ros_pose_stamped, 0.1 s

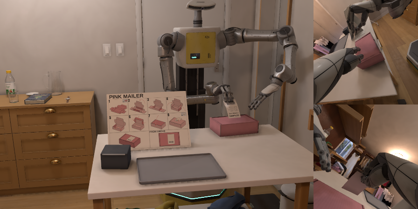R 614 -6 181, 82 0 -58, 58 0 82, 0, tips 17 44 133, 25 55 135, 7 57 135, -12 52 130. L 620 220 120, -1 5 -100, -17 98 5, 40, tips 30 -104 102, 29 -155 105, 5 -166 110, -19 -156 105. Base. Camera 2279 -819 633, -94 22 -25, 23 97 -2
right_pose: {position: {x: 0.6143, y: -0.0057, z: 0.1807}, orientation: {x: 0.628, y: 0.628, z: 0.324, w: 0.326}}
right_gripper: {position: 0.0000}
right_thumb: {thumb_x: 0.0175, thumb_y: 0.0437, thumb_z: 0.1333}
right_index: {index_x: 0.0254, index_y: 0.0547, index_z: 0.1351}
right_middle: {middle_x: 0.0068, middle_y: 0.0568, middle_z: 0.1353}
right_ring: {ring_x: -0.0116, ring_y: 0.0523, ring_z: 0.1303}
left_pose: {position: {x: 0.6201, y: 0.2203, z: 0.1201}, orientation: {x: 0.085, y: -0.996, z: -0.024, w: 0.002}}
left_gripper: {position: 0.0398}
left_thumb: {thumb_x: 0.0303, thumb_y: -0.1042, thumb_z: 0.1015}
left_index: {index_x: 0.0290, index_y: -0.1550, index_z: 0.1045}
left_middle: {middle_x: 0.0048, middle_y: -0.1656, middle_z: 0.1103}
left_ring: {ring_x: -0.0191, ring_y: -0.1563, ring_z: 0.1051}
base: {forward: 0.0000, left: 0.0000, turn_left: 0.000}

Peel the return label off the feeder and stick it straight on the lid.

right_pose: {position: {x: 0.6143, y: -0.0057, z: 0.1758}, orientation: {x: 0.631, y: 0.626, z: 0.323, w: 0.327}}
right_thumb: {thumb_x: 0.0115, thumb_y: 0.0567, thumb_z: 0.1283}
right_index: {index_x: 0.0229, index_y: 0.0461, index_z: 0.1319}
right_middle: {middle_x: 0.0058, middle_y: 0.0519, middle_z: 0.1329}
right_ring: {ring_x: -0.0116, ring_y: 0.0526, ring_z: 0.1302}
left_pose: {position: {x: 0.6202, y: 0.2172, z: 0.1190}, orientation: {x: 0.085, y: -0.996, z: -0.024, w: 0.001}}
left_gripper: {position: 0.0399}
left_thumb: {thumb_x: 0.0304, thumb_y: -0.1045, thumb_z: 0.1022}
left_index: {index_x: 0.0290, index_y: -0.1549, index_z: 0.1046}
left_middle: {middle_x: 0.0048, middle_y: -0.1649, middle_z: 0.1109}
left_ring: {ring_x: -0.0193, ring_y: -0.1561, ring_z: 0.1053}
base: {forward: 0.0000, left: 0.0001, turn_left: 0.000}
